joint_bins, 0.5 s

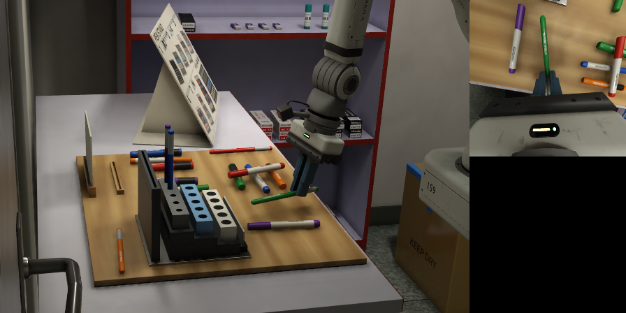R joints 34 29 143 120 9 11, 373 -176 56, 24 0 -97, 27 -96 7, 9. Torso joints 554. Base. Camera 865 1089 630, -26 -90 -36, -97 26 4

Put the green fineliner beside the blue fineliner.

109 106 127 82 101 124 0 128 128 128 128
